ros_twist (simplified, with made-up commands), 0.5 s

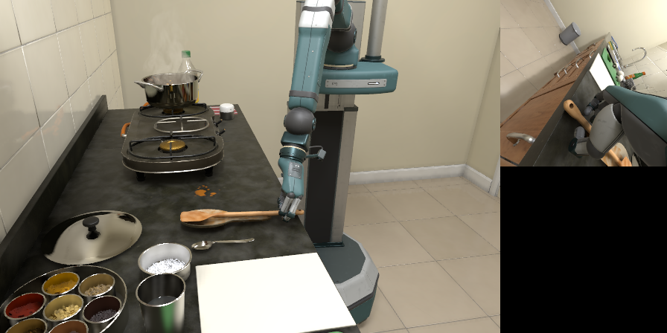R 621 -263 835, -3 -33 -94, 100 -1 -2, 15, tips 17 25 106, 17 68 107, 6 43 75. Base. Camera 1446 -395 1343, -91 6 -41, 7 100 0

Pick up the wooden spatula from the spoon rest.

twist: {linear: {x: 0.000, y: 0.000, z: 0.000}, angular: {x: 0.00, y: 0.00, z: 0.00}}
gripper: {position: 0.005}
thumb: {thumb_x: 0.000, thumb_y: 0.008, thumb_z: 0.000}
index: {index_x: 0.001, index_y: -0.012, index_z: 0.000}
middle: {middle_x: 0.000, middle_y: 0.000, middle_z: 0.000}
cmd_vel: {linear: {x: 0.000, y: 0.000}, angular: {z: 0.000}}
